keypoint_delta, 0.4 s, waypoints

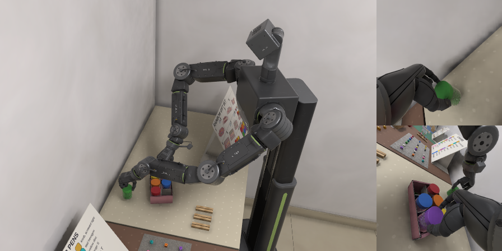R -33 1244 1328, -2 100 -3, -63 -4 -77, 27, tips 15 12 105, 11 64 105, 5 38 53, -8 36 47, -18 35 43. L -205 1253 1209, -3 100 0, 97 3 -23, 27, tips 14 -12 104, 13 -64 105, 5 -38 53, -8 -36 47, -18 -35 43. Base. Camera 1335, 4 59 81, 100 -6 0

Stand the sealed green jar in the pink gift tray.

R498528497492499489510500511t500499500i500500500m500500500r500499500l500500500 L593443507485499499520500506t503465489i505532488m500500500r500501501l500500500 B500500500
